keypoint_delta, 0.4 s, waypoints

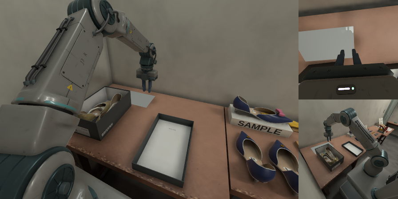R -11 372 714, 0 100 -1, 92 0 -40, 24. Base. Camera 449, 0 52 85, 100 -1 0

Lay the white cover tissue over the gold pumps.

R501564501501500500501500500 B500500500
